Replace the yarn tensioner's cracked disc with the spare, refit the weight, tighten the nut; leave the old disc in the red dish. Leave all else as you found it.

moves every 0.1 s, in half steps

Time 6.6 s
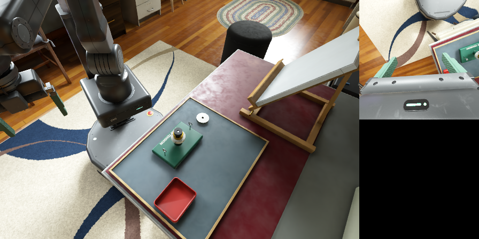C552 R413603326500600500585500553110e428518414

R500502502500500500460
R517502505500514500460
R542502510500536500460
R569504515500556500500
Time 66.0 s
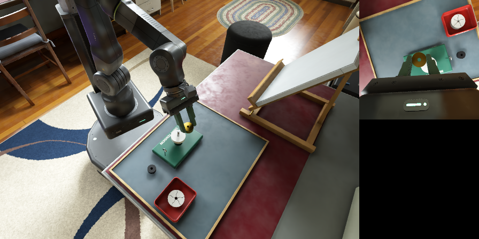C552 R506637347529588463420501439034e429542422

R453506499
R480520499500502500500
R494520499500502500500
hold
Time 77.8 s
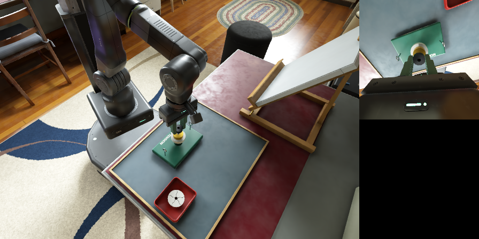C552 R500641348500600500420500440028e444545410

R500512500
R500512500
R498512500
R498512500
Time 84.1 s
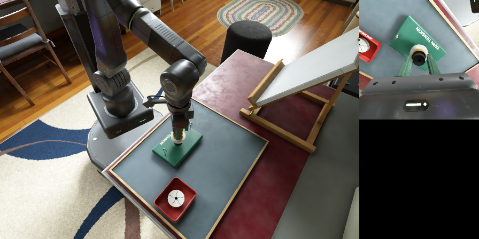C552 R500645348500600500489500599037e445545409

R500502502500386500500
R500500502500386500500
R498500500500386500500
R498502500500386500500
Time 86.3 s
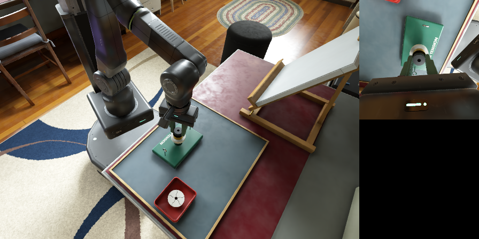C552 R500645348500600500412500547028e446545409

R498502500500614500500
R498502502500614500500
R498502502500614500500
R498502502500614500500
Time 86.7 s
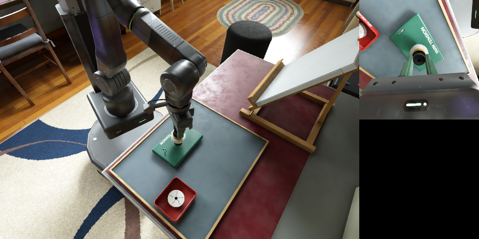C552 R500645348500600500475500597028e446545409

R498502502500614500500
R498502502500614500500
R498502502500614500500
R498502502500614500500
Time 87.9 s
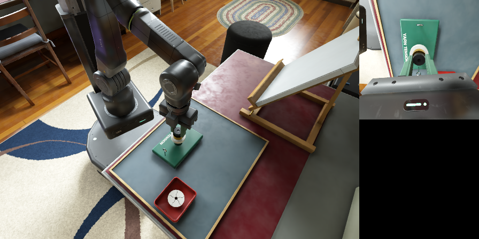C552 R500645347500600500578500437028e445545409

R498502502500614500500
R500502502502614500500
R500502502502612500500
R500502502500604500500
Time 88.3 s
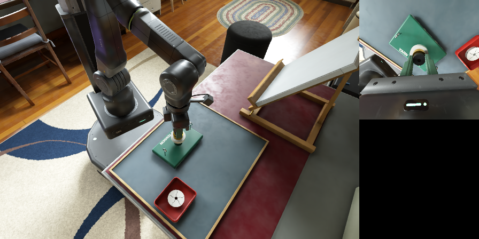C552 R500645348500600500506500400028e445545409

R500502502500592500510
R500502502502560500509
R500502502502526500500
hold
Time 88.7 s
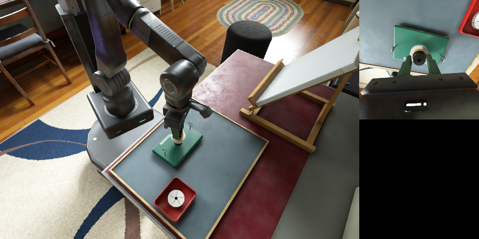C552 R500645348500600500461500408038e446545409

hold
R498502500500500500500
hold
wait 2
R500500500500454500500
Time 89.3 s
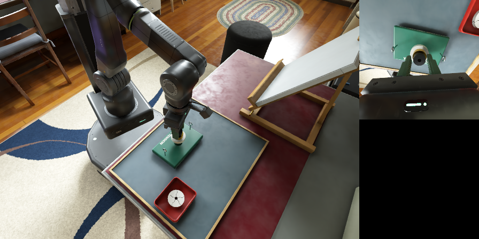C552 R500645348500600500461500408037e446545409

R500500500500408500500
R498502500500388500500
R498502500500386500500
R498502500500386500500
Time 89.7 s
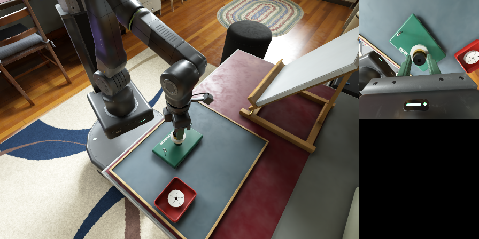C552 R500645348500600500533500406037e446545409

R500502500500386500500
R500502500500386500500
R500502502500386500500
R498502502500386500500
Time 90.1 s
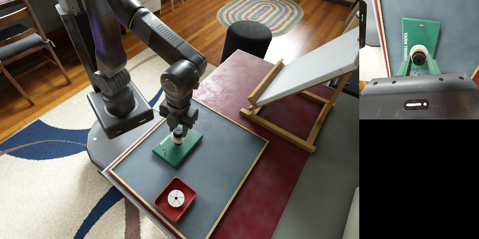C552 R500645348500600500592500461037e446545409

R498500500500386500500
R498500500500386500500
R498502500500386500500
R498502500500386500500
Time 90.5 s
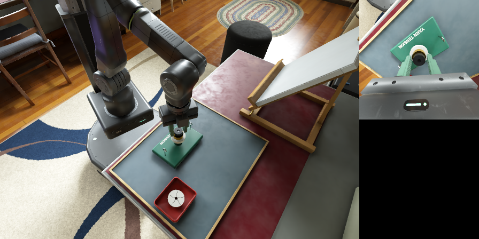C552 R500645348500600500590500543037e445545409

R500502500500386500500
R500502500500386500500
R500502500500388500500
R498502500500388500500
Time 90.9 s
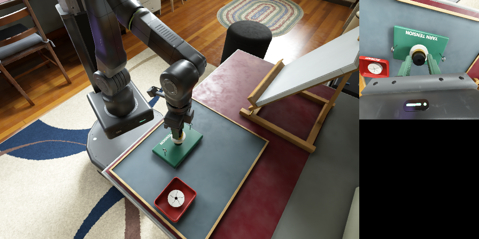C552 R500645348500600500530500596037e445545409

R498502502500386500500
R498502502500386500500
R500500500500386500500
R500500500500386500500
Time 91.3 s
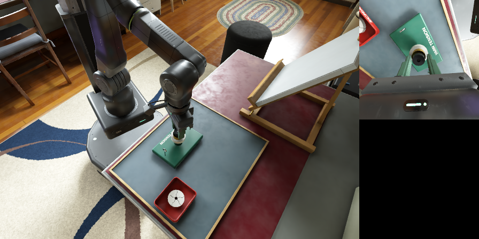C552 R500645348500600500458500591037e445545409

R498502500500386500500
R498502500498386500500
R500502500498386500500
R500502500500386500500
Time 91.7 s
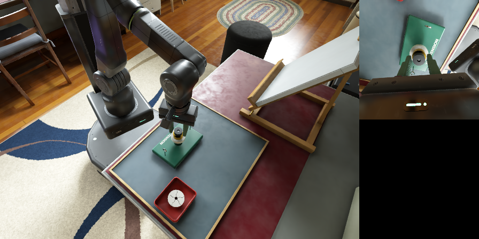C552 R500645348500600500405500530037e445545409

R498502500500388500500
R498502500500396500500
R500500502500408500480
R500502500500440500500
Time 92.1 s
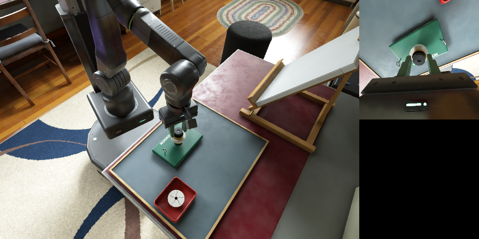C552 R500645348500600500411500454037e446545409

R498502500500474500500
R498502500
hold
hold
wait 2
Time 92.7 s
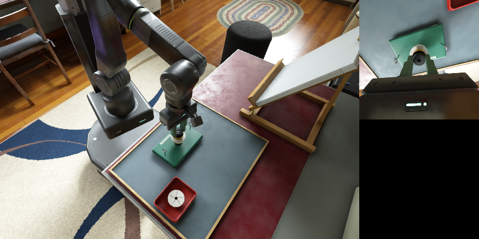C552 R500645348500600500422500438029e446545409

R498502502500546500500
R498502502500592500500
R498502502500612500500
R498502500500614500500
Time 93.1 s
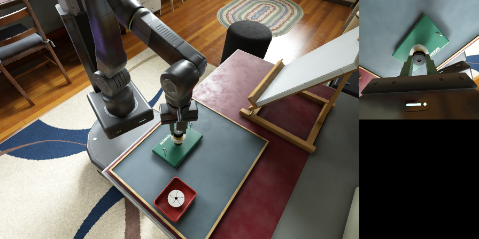C552 R500645348500600500400500496029e446545409

R498502500500614500500
R498502500500614500500
R498502502500614500500
R498502502500614500500
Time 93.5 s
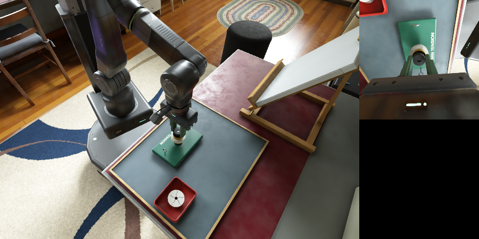C552 R500645348500600500430500571029e446545409

R498502502500614500500
R498502502500614500500
R498502502500614500500
R498502502500614500500
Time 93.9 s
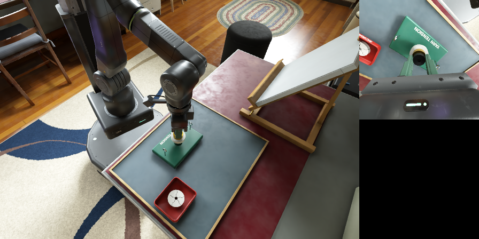C552 R500645348500600500495500600029e446545409

R498502502500614500500
R498502502500614500500
R498502502500614500500
R498502502500614500500
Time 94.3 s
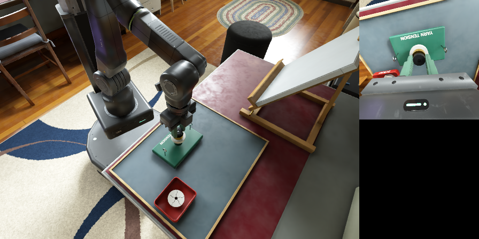C552 R500645348500600500578500563029e446545409

R498502502500614500500
R498502502500614500500
R498502502500614500500
R498502502500614500500
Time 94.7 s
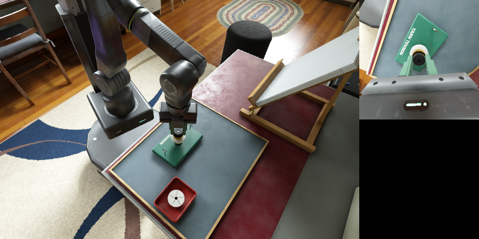C552 R500645348500600500599500484029e446545409

R498502502500614500500
R498502502500614500500
R498502502500614500500
R498502502500612500500
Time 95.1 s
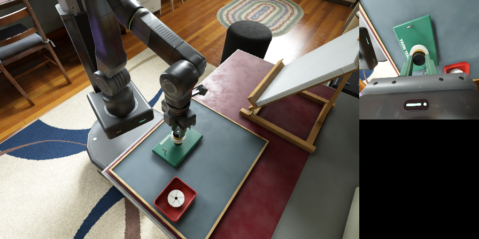C552 R500645348500600500563500422029e446545409

R498502502500612500500
R498502502500612500500
R500502502500606500500
R500502502500592500510
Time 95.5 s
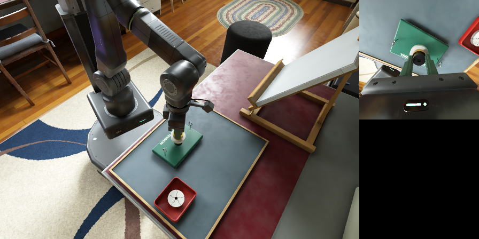C552 R500646348500600500479500402029e446545409

R500502502500560500508
R498502502500526500500
hold
R498502502500502500500
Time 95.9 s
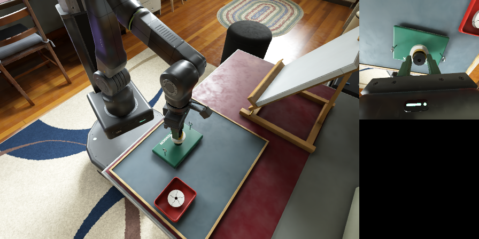C552 R500646348500600500461500408037e446545409

hold
hold
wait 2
R500502500500464500500
R500502500500428500500
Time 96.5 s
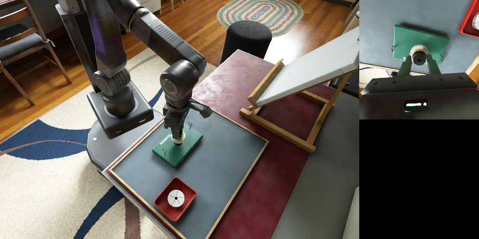C552 R500646348500600500469500405037e446545409

R500502500500404500500
R500500500500392500500
R498500500500386500500
R498502500500386500500
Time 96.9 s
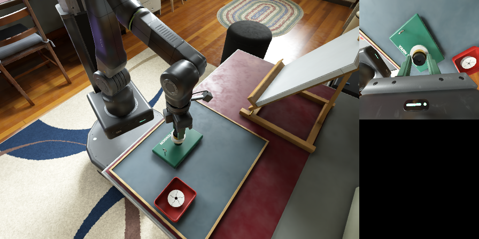C552 R500645348500600500543500410037e446545409

R498502500500386500500
R500502500500386500500
R500502500500386500500
R500502500500388500500
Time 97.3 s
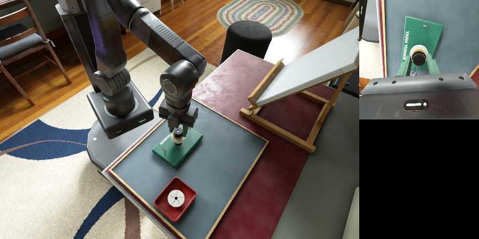C552 R500646348500600500596500472037e446545409

R498502500500388500500
R498502500500386502500
R500502500500386502500
R500500500500386500500
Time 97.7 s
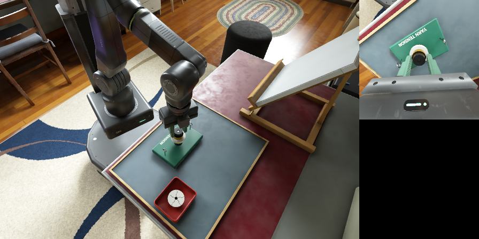C552 R500646348500600500586500552037e446545409

R498500500500386500500
R498502500500390500500
R500502500500410500500
R500502500500434500480
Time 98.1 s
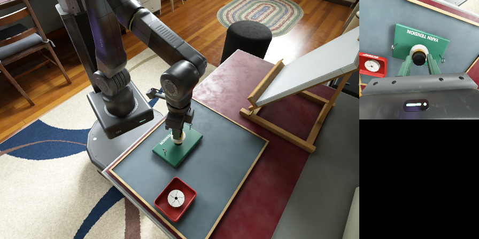C552 R500646347500600500526500597037e446545409

R498502502500460500500
R498502502500482500500
hold
hold
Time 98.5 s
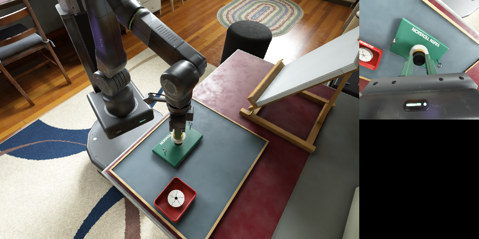C552 R500646348500600500507500600027e446545409

R500502500500500500500
hold
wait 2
R500502500500538500500
R500502500500576500500
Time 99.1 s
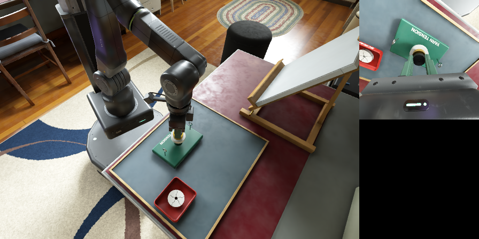C552 R500646348500600500517500599027e446545409

R500502500500590500500
R500502500500590500500
R500502500500592500500
R500502500500592500500
